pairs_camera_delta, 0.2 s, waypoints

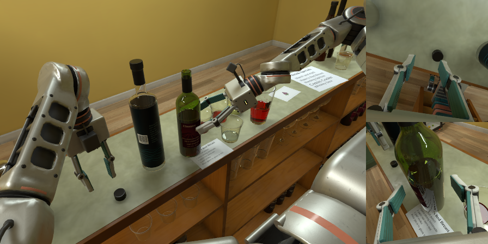R 50 -10 754, -83 50 24, -11 -58 81, 97. L -216 142 615, 6 81 58, 74 -43 52, 52. Camera 568, -5 -81 -59

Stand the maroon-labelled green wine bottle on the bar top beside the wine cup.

R: position x=-32 y=+16 z=+6 rotation rx=-0.4 ry=+0.2 rz=+0.5 | L: position x=+0 y=+0 z=+0 rotation rx=+0.0 ry=+0.0 rz=+0.0
